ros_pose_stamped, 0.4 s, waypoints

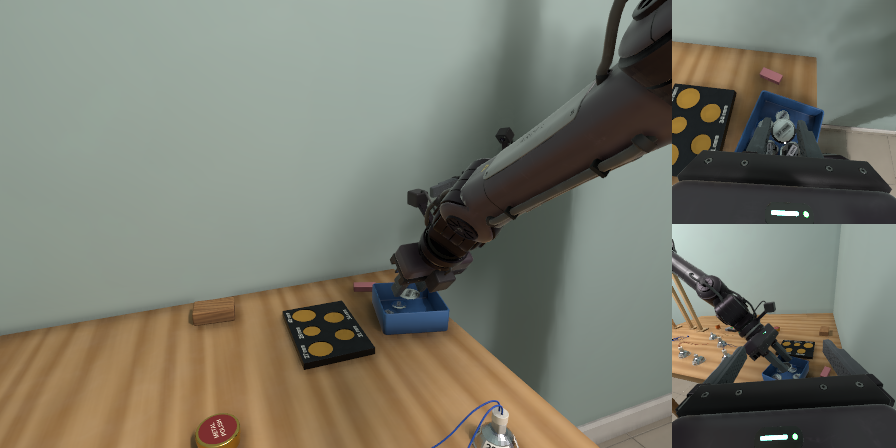R 434 -4 193, 31 95 -10, 95 -31 -2, 110. L 468 129 58, 51 -36 -78, -57 -82 1, 36. Camera 208 722 392, 54 -78 -33, -82 -57 -1
right_pose: {position: {x: 0.4335, y: -0.0040, z: 0.1930}, orientation: {x: -0.606, y: -0.427, z: -0.538, w: 0.400}}
right_gripper: {position: 0.1100}
left_pose: {position: {x: 0.4676, y: 0.1293, z: 0.0584}, orientation: {x: 0.900, y: -0.283, z: 0.315, w: 0.103}}
left_gripper: {position: 0.0362}

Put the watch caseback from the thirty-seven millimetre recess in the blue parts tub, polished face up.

right_pose: {position: {x: 0.4339, y: -0.0043, z: 0.1928}, orientation: {x: -0.606, y: -0.428, z: -0.539, w: 0.400}}
left_pose: {position: {x: 0.4674, y: 0.1290, z: 0.0239}, orientation: {x: 0.899, y: -0.284, z: 0.318, w: 0.101}}
left_gripper: {position: 0.0334}
